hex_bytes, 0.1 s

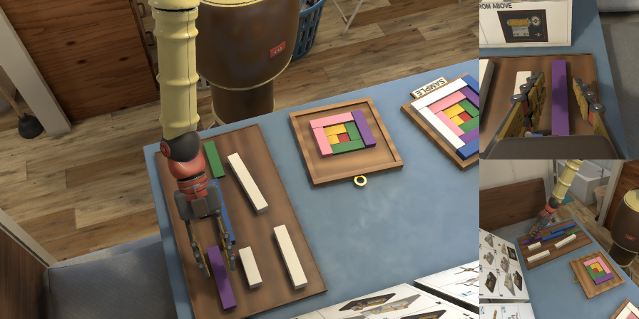R -110 970 366, 22 70 -68, -95 0 -31, 44. Camera 1046, -5 84 55, 100 6 0

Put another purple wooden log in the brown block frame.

7FD7FA80F800800800AA0
